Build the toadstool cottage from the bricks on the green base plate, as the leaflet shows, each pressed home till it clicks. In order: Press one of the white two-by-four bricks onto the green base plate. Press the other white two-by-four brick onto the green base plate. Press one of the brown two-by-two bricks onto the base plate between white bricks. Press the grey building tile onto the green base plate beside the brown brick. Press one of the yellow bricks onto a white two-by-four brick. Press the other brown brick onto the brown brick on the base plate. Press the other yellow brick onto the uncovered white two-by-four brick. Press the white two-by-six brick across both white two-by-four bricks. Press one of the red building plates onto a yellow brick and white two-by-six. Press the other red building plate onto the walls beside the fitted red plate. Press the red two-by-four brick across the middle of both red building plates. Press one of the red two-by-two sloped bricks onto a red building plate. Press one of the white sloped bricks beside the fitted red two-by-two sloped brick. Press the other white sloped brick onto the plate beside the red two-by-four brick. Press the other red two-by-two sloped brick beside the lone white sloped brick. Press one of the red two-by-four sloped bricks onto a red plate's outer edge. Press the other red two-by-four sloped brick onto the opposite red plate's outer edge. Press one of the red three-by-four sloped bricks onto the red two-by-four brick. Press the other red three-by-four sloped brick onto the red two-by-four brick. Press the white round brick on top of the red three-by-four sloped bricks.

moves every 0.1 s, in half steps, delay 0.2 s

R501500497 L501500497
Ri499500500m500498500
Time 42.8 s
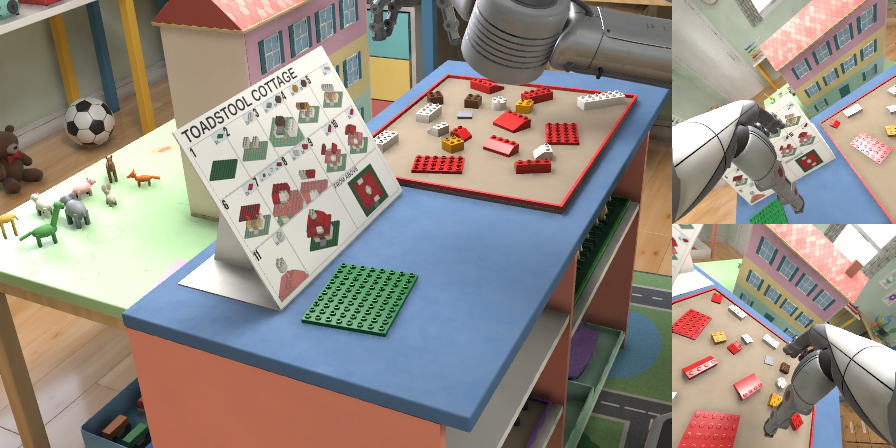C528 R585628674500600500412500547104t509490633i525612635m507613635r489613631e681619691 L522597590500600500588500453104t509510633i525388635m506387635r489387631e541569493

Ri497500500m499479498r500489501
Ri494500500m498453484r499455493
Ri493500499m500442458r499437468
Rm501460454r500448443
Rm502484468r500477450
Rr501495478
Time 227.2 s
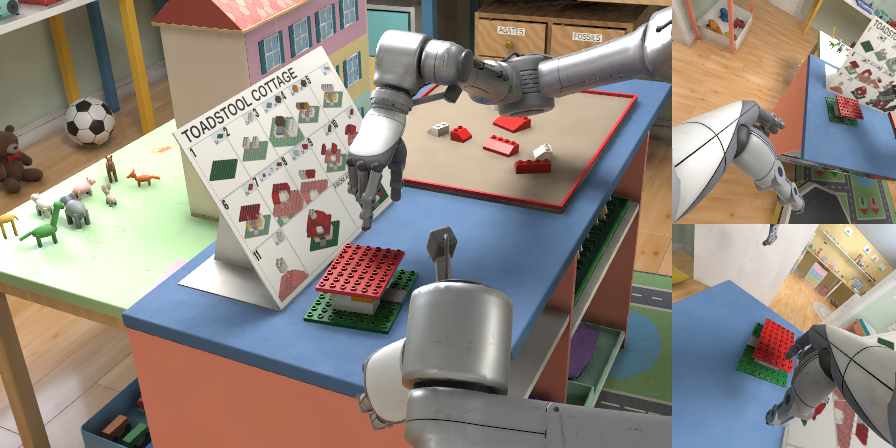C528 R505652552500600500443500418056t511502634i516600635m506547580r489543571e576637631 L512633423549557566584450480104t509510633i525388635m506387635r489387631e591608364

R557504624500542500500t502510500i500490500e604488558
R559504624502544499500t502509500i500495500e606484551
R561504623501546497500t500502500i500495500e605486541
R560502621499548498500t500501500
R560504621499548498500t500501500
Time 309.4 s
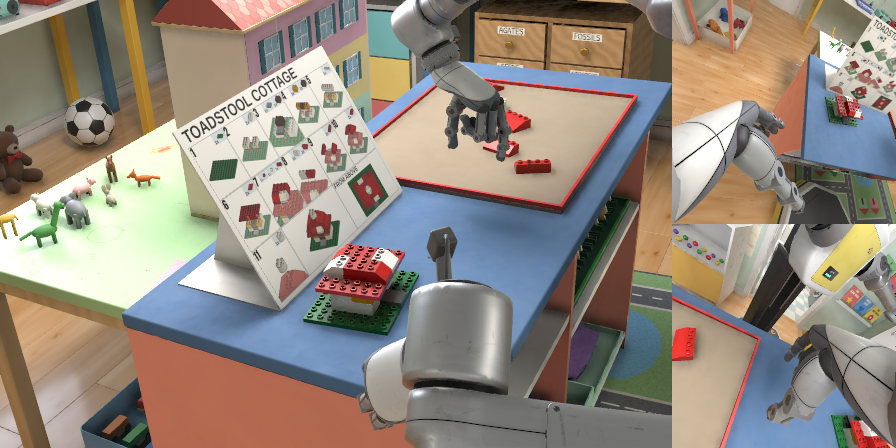C528 R548648592498600499577501436051t511505634i516597635m507547581r490543571e596580652 L512633423549557566584450480104t509510633i525388635m506387635r489387631e591608364

R597518600503444497500
R586530587503452497500
R568540570501462497500
R546546548502472499500
R526546527502482499500
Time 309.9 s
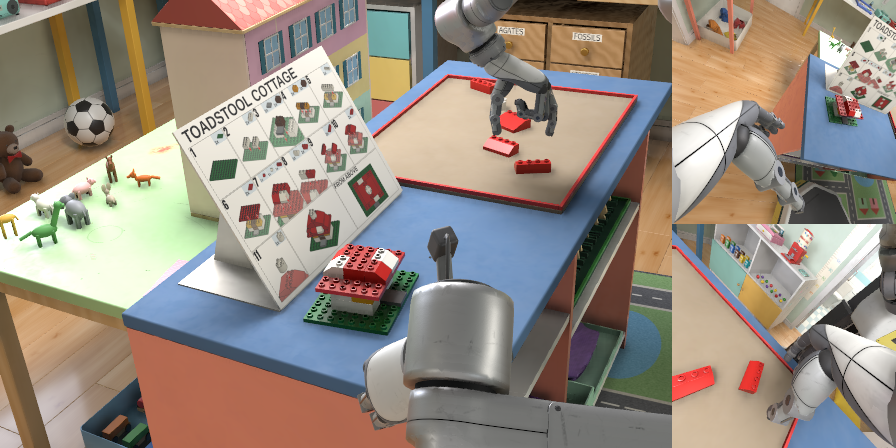C528 R572652616500600499598500479051t511505634i516597635m507547581r490543571e616570656 L512633423549557566584450480104t509510633i525388635m506387635r489387631e591608365

R513538513502490499500
R504526507
R501516504
R501508502
hold
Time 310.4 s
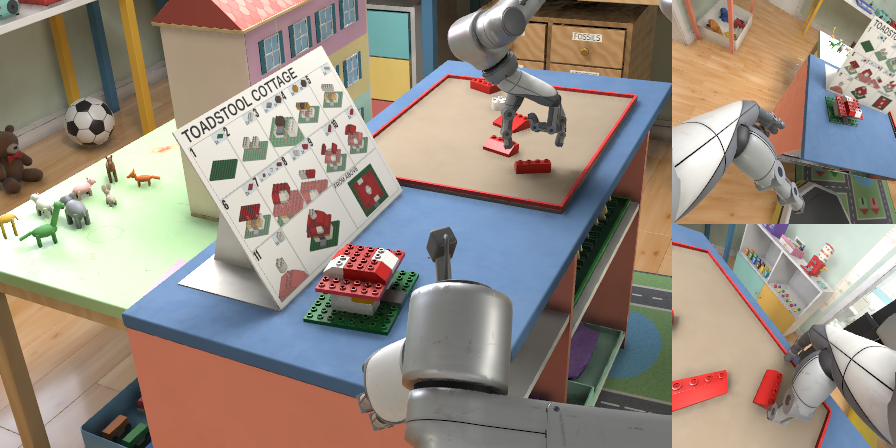C528 R576661621500600500600500490051t511505634i516597635m507547581r490543571e618571656 L512633423549557566584450480104t509510633i525388635m506387635r489387631e591608365

hold
hold
R503518501
R502532499t501502500i500498500
R503538501t501505500i500495500
R503534501t501505500i500494500
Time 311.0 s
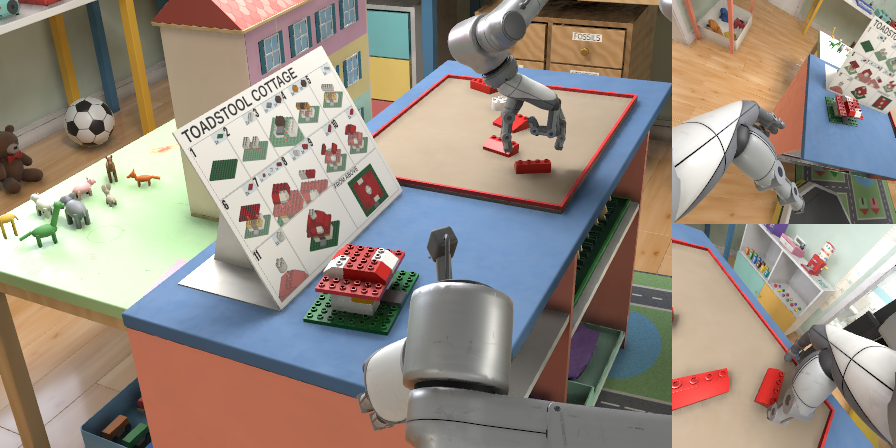C528 R576663621500600500600500490051t511505634i516597635m507547581r490543571e617572657 L512633423549557566584450480104t509510633i525388635m506387635r489387631e591608365

R503524501t501505500i500495500
R501516502t501505500i500495500
Ri500495500
R503506503t500499500i500499500
R503506503t500510499i500488499m500500498r500500499
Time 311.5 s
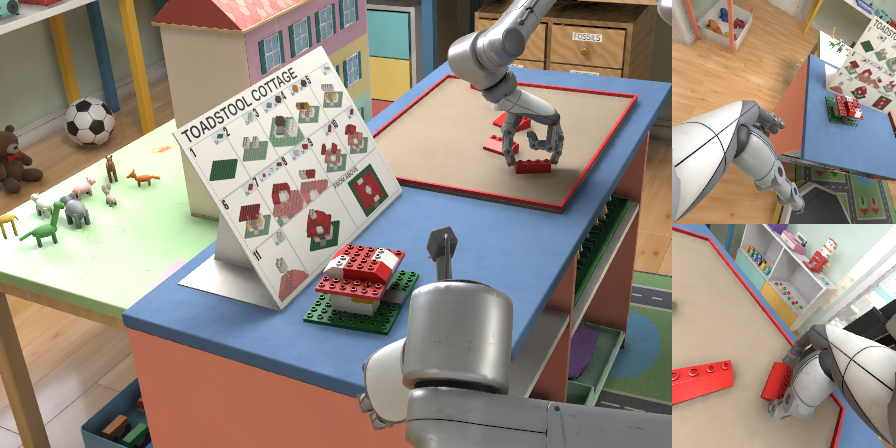C528 R576669621500600500600500490040t512512634i516589635m507547581r490543571e615575657 L512633423549557566584450480104t509510633i525388635m506387635r489387631e591608365

Rt501523497i502477497m500500496r500500497
Rt502533494i503469494
R501504502t502532494m500500497r500500497
Rt502533494i503469493m500500497r500500497
Rt502533494m500500497r500500497
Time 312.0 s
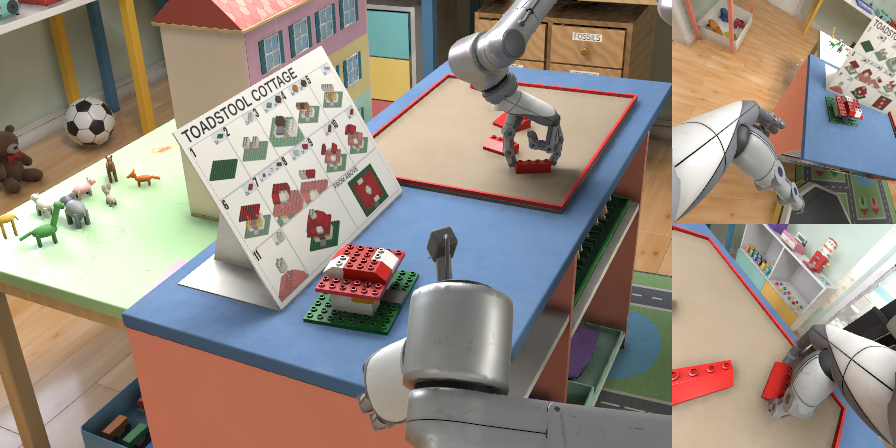C528 R576669621500600500600500490038t513513634i516587635m507547577r490543568e615575657 L512633423549557566584450480104t509510633i525388635m506387635r489387631e591608365

R501500502t502533494m500500497r500500497
R503486501t502533493m500500497r500501497
R500464500t502533493m500500497r500501497
R492440490t502533493m500500497r500501497
R480426477500504500500t502532493i503468493m500500497
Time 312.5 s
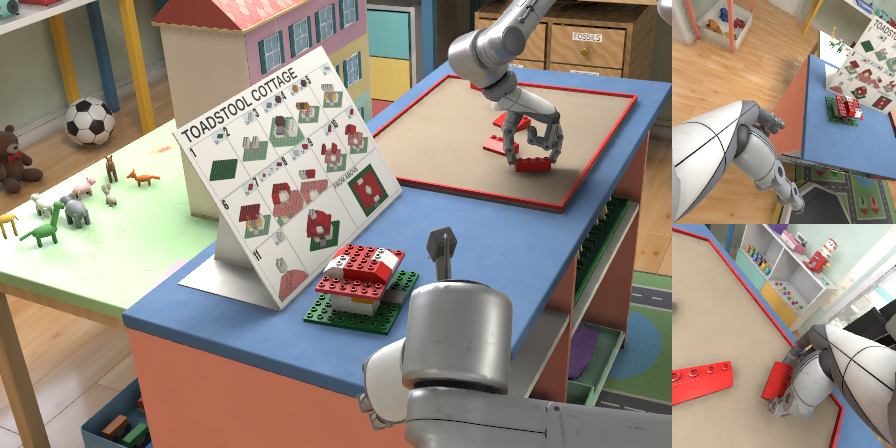C528 R576667621500600500600500490037t513514634i516587635m507547572r490544564e615575657 L512633423549557566584450480104t509510633i525388635m506387635r489387631e591608365

R456428451500506500500t502532493m500501497r499501498e458504493
R433438428500508500500t502532493
R417458412499510498500t502532493m500501499r500502499
R411478405499510498500t502532493
R410492402498510501500t502532493
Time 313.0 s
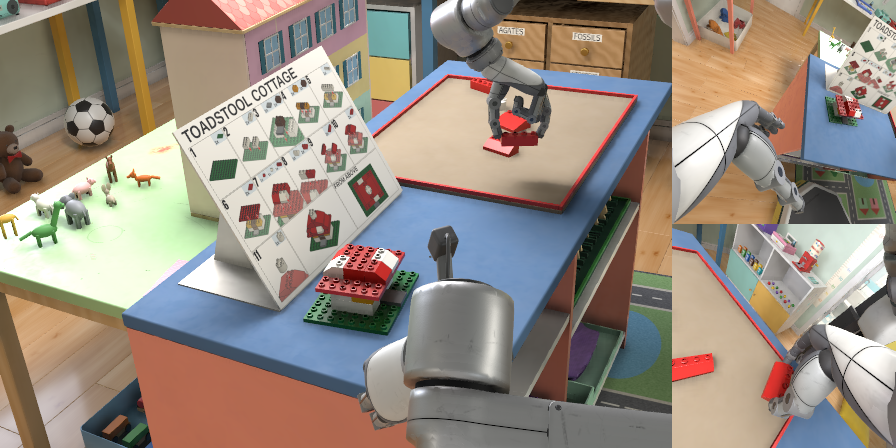C528 R565649609499600500599501486038t513514634i516587635m507548568r489546560e610573656 L512633423549557566584450480104t509510633i525388635m506387635r489387631e591608365

R409498400498512501500t502532493
R409502398498512501500t502532493e375544437
R409504400498512501500t501532493
R409502400499512503500t501532493
R409502400499512503500t501532493
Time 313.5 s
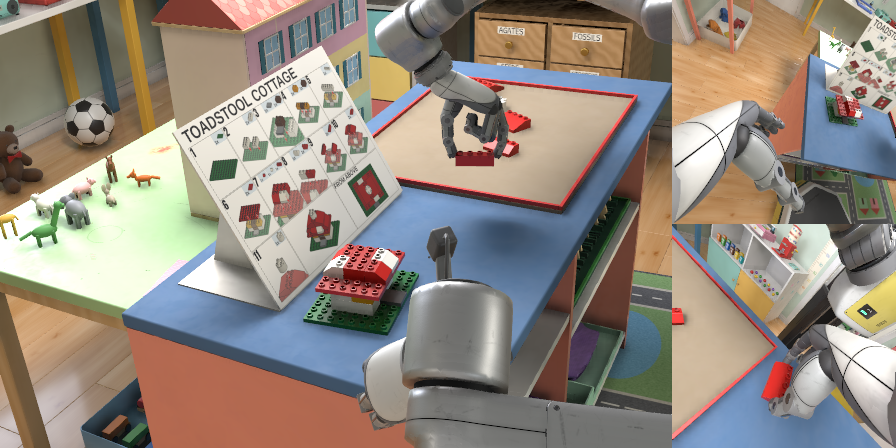C528 R542647583501600500597499476038t513514634i516587635m507548568r489547560e581586646 L512633423549557566584450480104t509510633i525388635m506387635r489387631e591608364

R409502400499510503500t501532493
R409504400499510503500t501532493e406520397
R411504399501512502500t501532493
R412504401499510503500t501532493
R421506411499508503500t501532493
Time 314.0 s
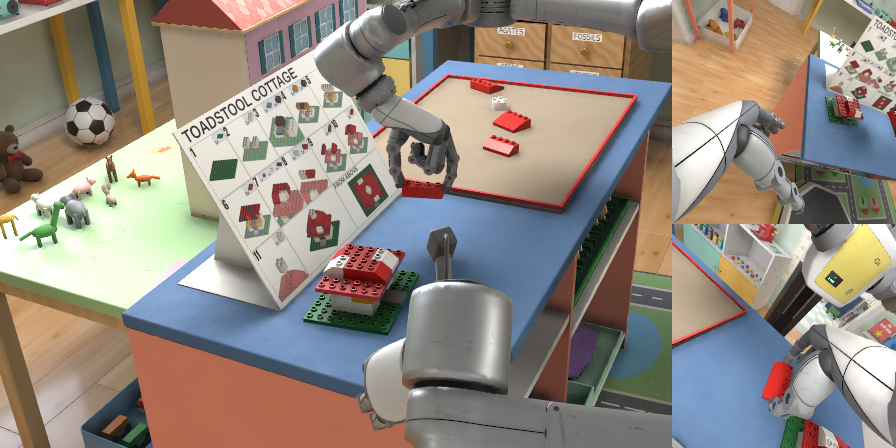C528 R518647557501600500594499467038t513514634i516587635m507549568r489547560e557593625 L512633423549557566584450480104t509510633i525388635m506387635r489387631e591608364

R433508426499506504500t501532493
R450510445499506504500t501532493
R466512461t501532493
R482514479t501532493
R493516492t501532493
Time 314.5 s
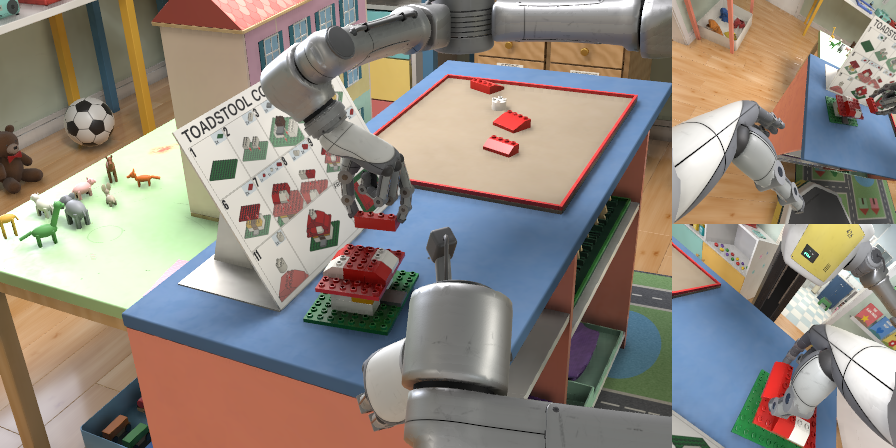C528 R500648537501600500592499461038t513514634i516587635m507549568r489547560e542596601 L512633423549557566584450480104t509510633i525388635m506387635r489387631e591608364

R500512500t501532493e494502481
R503508501t501532493e494500483
Rt501532493e494500483
Rt501532493
Rt501532493
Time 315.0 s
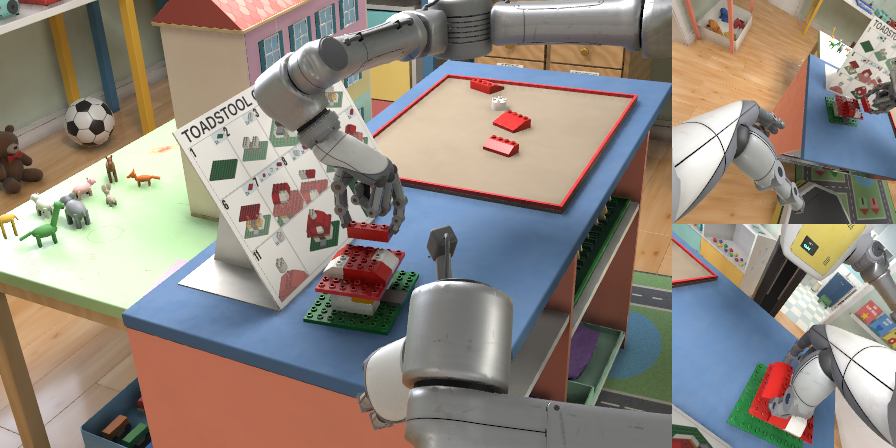C528 R498651535500600500592500461038t513514634i516587635m507549568r489547560e541597597 L512633423549557566584450480104t509510633i525388635m506387635r489387631e592607364

Rt501532493
Rt500532493
R501506504t500532493
R501512504t500532493
R503522503t500532493
R503526501t500532493
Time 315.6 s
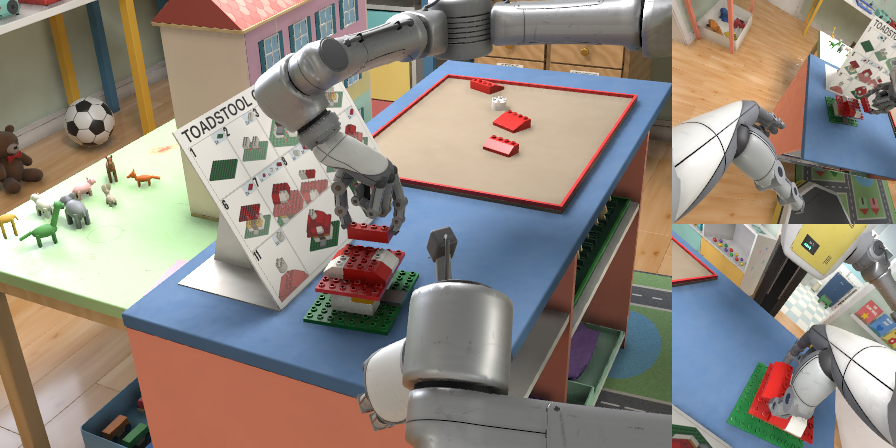C528 R498651535500600500592500461038t513514634i516587635m507549568r489547560e541597597 L512633423549557566584450480104t509510633i525388635m506387635r489387631e592607364

R502522499t500532493
R502514499t500532493
R503508501t500532493
Rt500532493
R503502501t500532493
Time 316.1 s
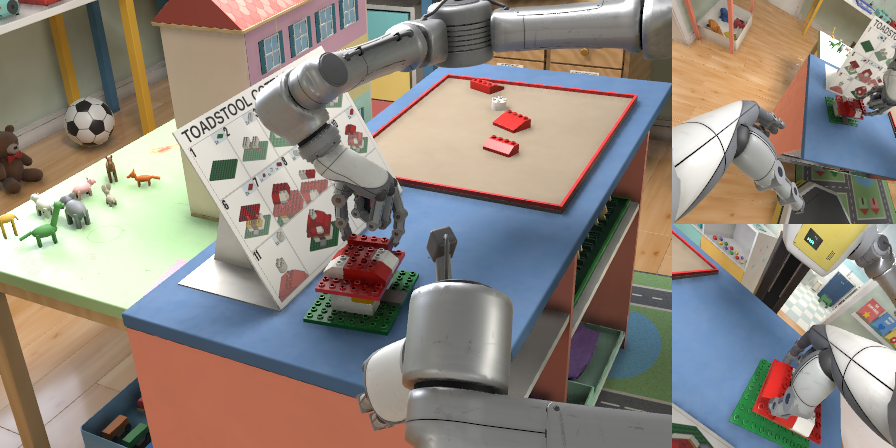C528 R498656535500600500592500461038t513514634i516587635m507549568r489547560e541600596 L512633423549557566584450480104t509510633i525388635m506387635r489387631e592607364

Rt500532493
Rt500532493
Rt500532493
Rt500532493
R503504501t500532493i504468493
R503506501t500532493
R503508501t499532493
R503508501t499532494
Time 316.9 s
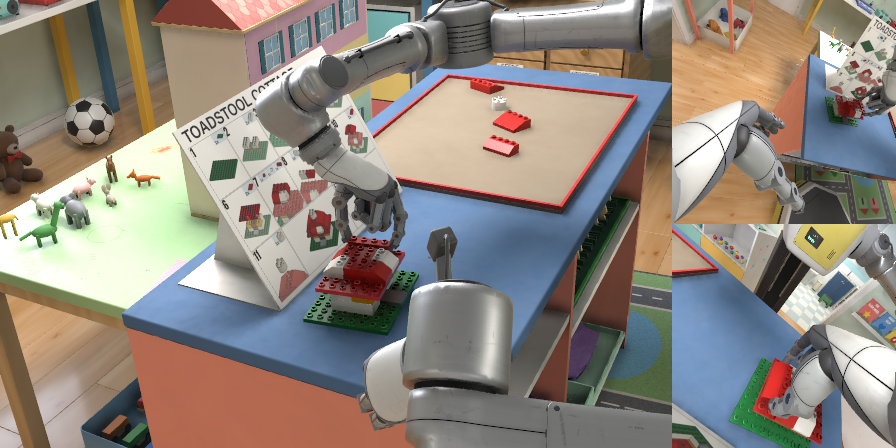C528 R498657535500600500592500461038t513514634i517587635m507549568r489547560e541600596 L512633423549557566584450480104t509510633i525388635m506387635r489387631e592607364

R503510501t500532494
R503516501t500532493
R503520501t500532493
R503524501t500532493
R501530502t502532494
R501532502t502532494
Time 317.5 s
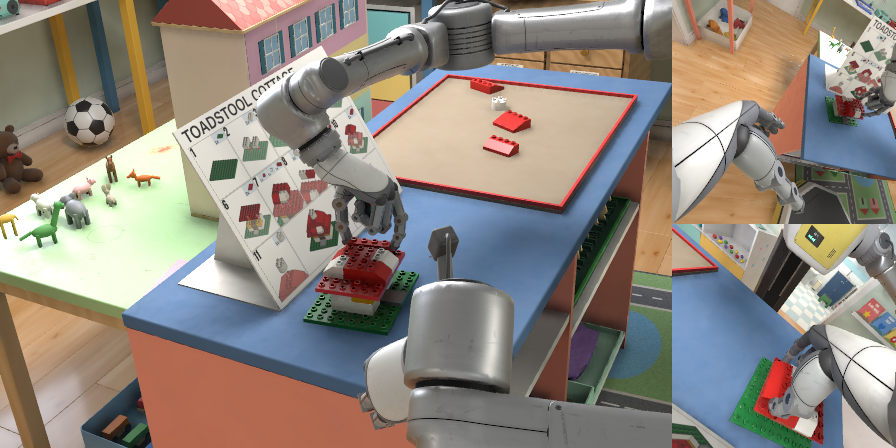C528 R498658535500600499592500461038t513514634i518587635m507549568r489547560e541601596 L512633423549557566584450480104t509510633i525388635m506387635r489387631e592607364

R501532504t502532494
Rt502532494
R503526503t502532494
Rt502532494
R501524502t502525496i501476496
R501516502t500508499i500492499
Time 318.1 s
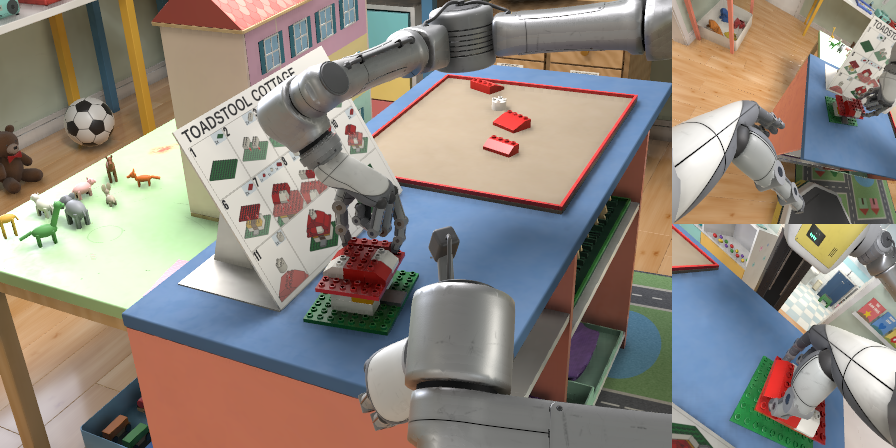C528 R498659535499600499592500461038t513514633i518586635m507549568r489547560e541602595 L512633423549557566584450480104t509510633i525388635m506387635r489387631e591607365

R503508503t500499500i500500501
R503502503i501500500
R503498503t500499500i501500500
R503496501500500500500
R504496501t500498500i500502500
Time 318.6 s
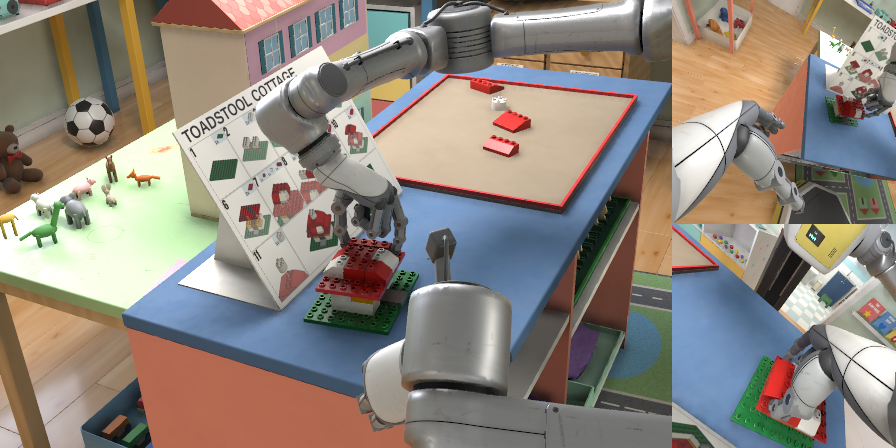C528 R498659535500600500592500461041t512512633i518589635m507549568r489547560e541602596 L511633423549557566584450480104t509510633i525388635m506387635r489387631e591607364

R503496503499498498500t499494500i499507500m500499504r500498503
R504496505497496499500t500499501i498499501m500499513r500496511
R503496503i498494500r500497511
Rt500500501i499495500
Rt500498500i500496500
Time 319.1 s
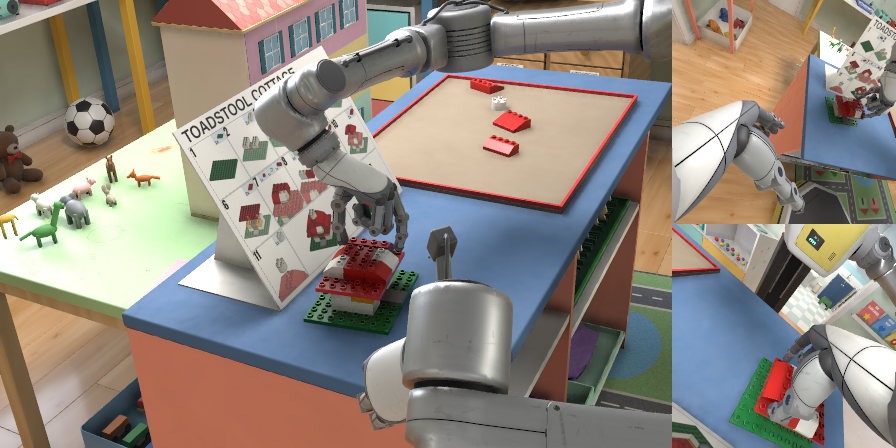C528 R498658535501600499593499462045t512508634i517591636m507547576r489543567e541602595 L512633423549557566584450480104t509510633i525388635m506387635r489387631e592607364

Rt500505500i500495500m500500499
R503500501t501518499i501483498m500500497r500500497
R503498503t502530496i503473494m500500496
R503496503t502531495i503471493r500500497
Rt502533494i503469492m500500497r500500497
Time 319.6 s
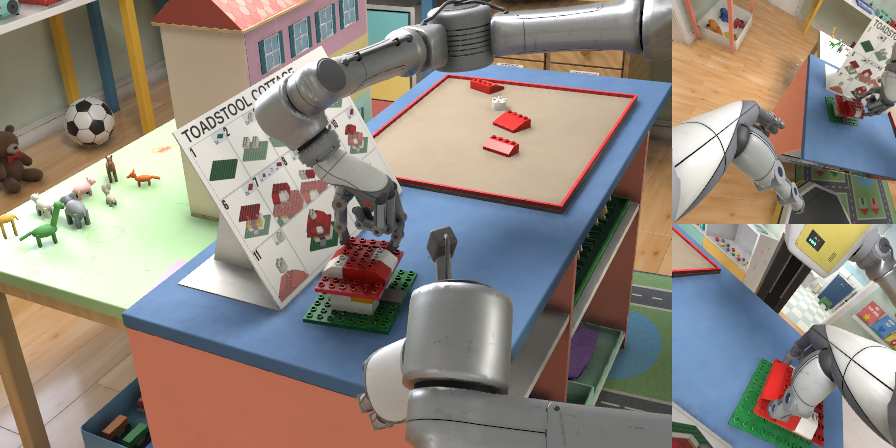C528 R498658535501600499593499462040t512511634i516585636m507547578r489543570e541601596 L512633423549557566584450480104t509510633i525388635m506387635r489387631e592607364

Rt502532494m500500497r500500497
Rt502532494m500500497r500500497
Rt502532494m500500497r500501497
R503500501t502532494m500500497r500501497
Rt502532494m500500497r500501497
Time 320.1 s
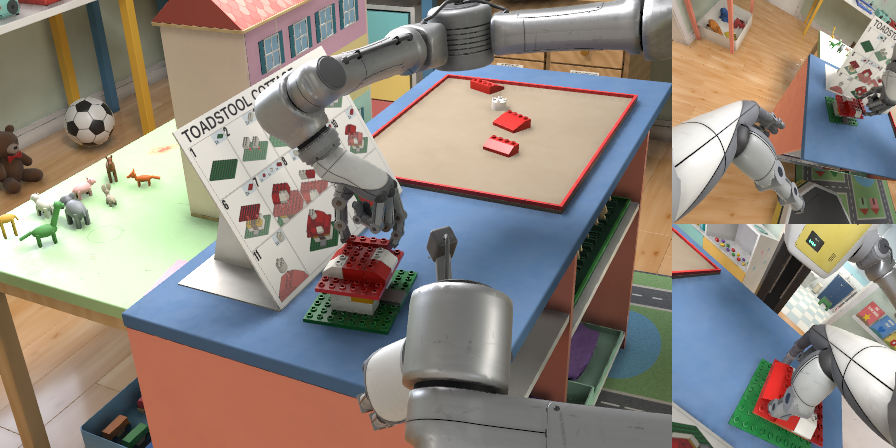C528 R498657535501600499593499462039t512512634i517585635m507548573r489544565e541601596 L512633423549557566584450480104t509510633i525388635m506387635r489387631e592607364

R503502501t502532494m500500497
R501506502t502532494m500500497r500501498
R501508502t502532494m500501498
R503506501t502532494r500501499
R503504501t502532494r500501499
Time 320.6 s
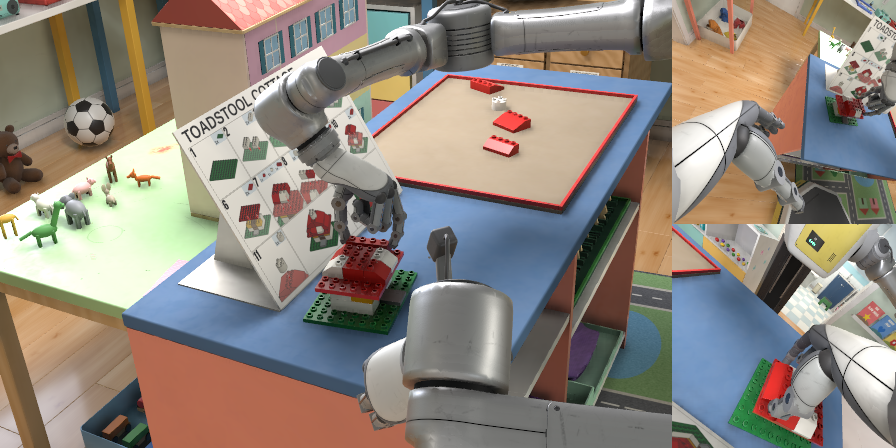C528 R498658535501600499593499462039t512512634i517585635m507548569r489545561e541601596 L512633423549557566584450480104t509510633i525388635m506387635r489387631e592607364

R503506501t502532494
R503510501t502532494e497500484
R503514503t502532494
R503518503t502532494
R503522503500500500500t502532494
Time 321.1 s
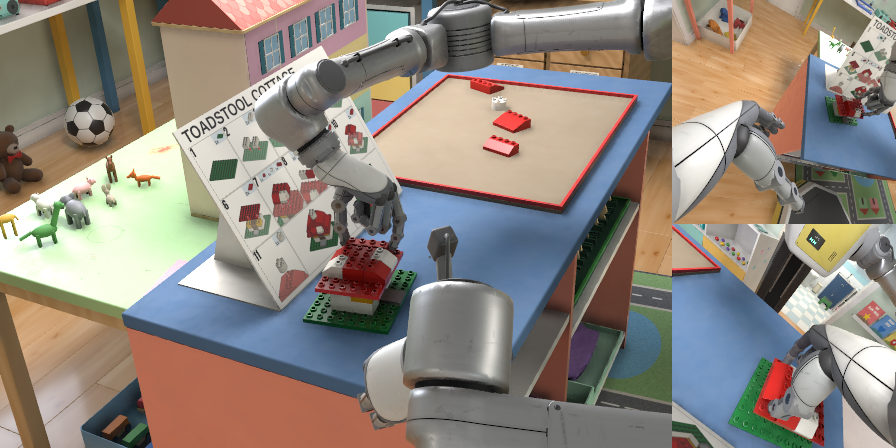C528 R498658535500600499593499462039t512511634i517584635m507549568r489546560e541601595 L512633423549557566584450480104t509510633i525388635m506387635r489387631e592607364

R503526503t502533494
R501530504t502533495
R501528504t502533495
Rt502533494
Rt502533494
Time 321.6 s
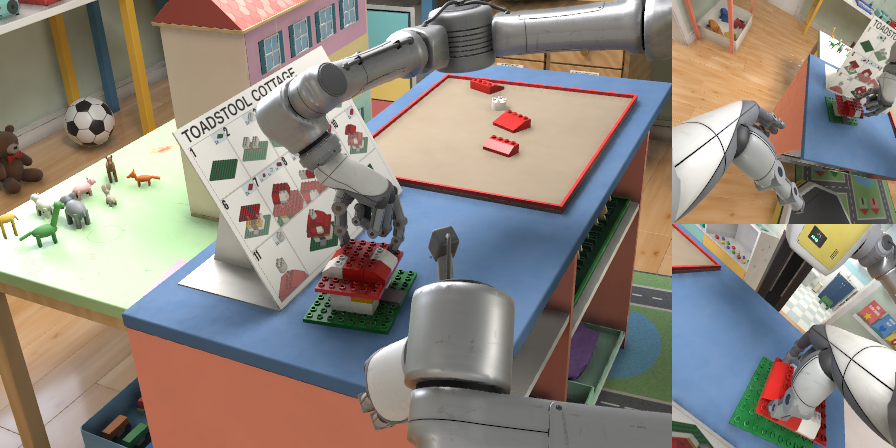C528 R498659535500600499593500462039t512511634i517584635m507549568r489546560e541602595 L512633423549557566584450480104t509510633i525388635m506387635r489387631e592607364

Rt502533494
Rt501525497i502477496
R503516501t500508500i500492500
R503508501t500499500i500500501
R503504501i500501500
R503500503
Rt500499500
Rt499497500i500502500
